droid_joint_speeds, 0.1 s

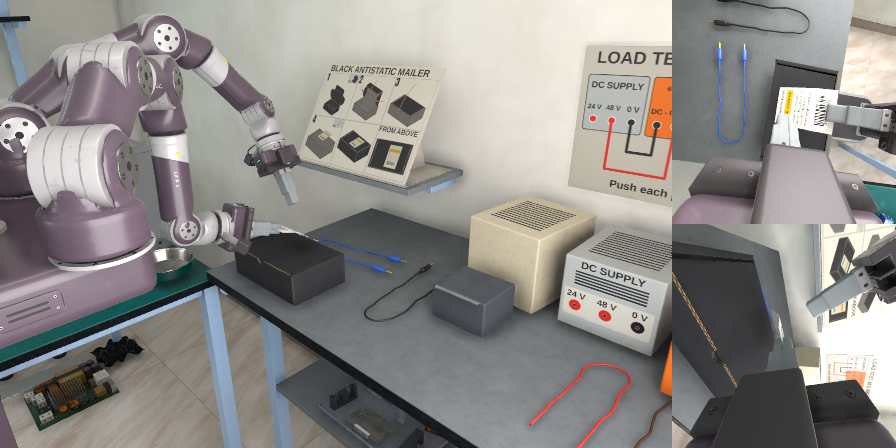R joints -47 53 34 98 47 -76 -86, 478 32 147, 95 0 -30, 30 0 95, 0. L joints -3 56 4 77 -141 -49 64, 561 63 185, 1 -47 -88, -100 1 -1, 0. Torso joints 776. Base. Camera -114 -851 579, 61 69 -38, 74 -68 -5

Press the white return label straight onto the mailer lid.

[0.04, 0.10, 0.02, -0.07, -0.05, -0.04, 0.04, 1.00, -0.08, 0.11, 0.05, -0.04, 0.09, 0.13, -0.04, 1.00, -0.002, 0.000, 0.000, 0.00]
